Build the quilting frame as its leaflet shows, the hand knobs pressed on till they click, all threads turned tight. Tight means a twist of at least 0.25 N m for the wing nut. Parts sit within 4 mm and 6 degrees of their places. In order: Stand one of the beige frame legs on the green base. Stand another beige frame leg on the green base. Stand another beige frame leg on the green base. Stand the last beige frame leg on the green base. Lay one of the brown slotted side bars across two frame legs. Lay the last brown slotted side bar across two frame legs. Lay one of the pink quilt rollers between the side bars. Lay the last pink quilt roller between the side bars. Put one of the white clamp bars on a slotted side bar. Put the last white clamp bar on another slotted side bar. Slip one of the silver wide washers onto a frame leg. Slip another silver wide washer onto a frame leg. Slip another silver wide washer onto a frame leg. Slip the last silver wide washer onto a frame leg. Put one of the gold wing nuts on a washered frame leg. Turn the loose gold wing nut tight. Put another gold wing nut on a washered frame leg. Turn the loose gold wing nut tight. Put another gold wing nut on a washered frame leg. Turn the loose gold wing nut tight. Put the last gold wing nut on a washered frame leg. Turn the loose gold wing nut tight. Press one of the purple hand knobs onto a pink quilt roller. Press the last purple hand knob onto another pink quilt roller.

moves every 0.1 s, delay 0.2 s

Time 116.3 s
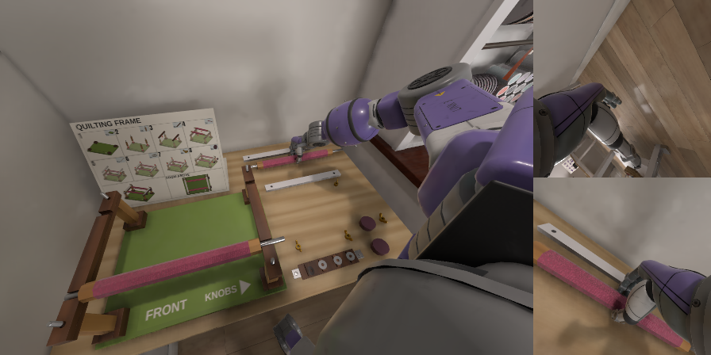C550 R531636393500600500475500597026t515524624i524565625m506565625r490540564e574539326 L496710137592540493533436569096t515512623i521394624m504394625r487393622e451601167 E460550

Rr500500497
Rr500500497
hold
Rr500501497
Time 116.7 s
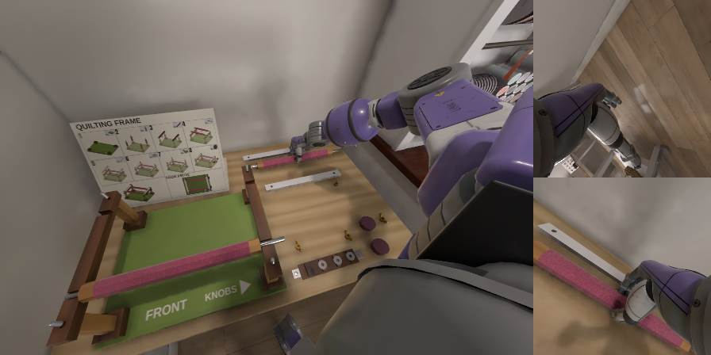C550 R531636393500600500475500597026t515524624i523565625m506565625r490540561e574539326 L496710137592540493533436569096t515512623i521394624m504394625r487393622e451601167 E460550

hold
R500499501
Rr500501499
hold
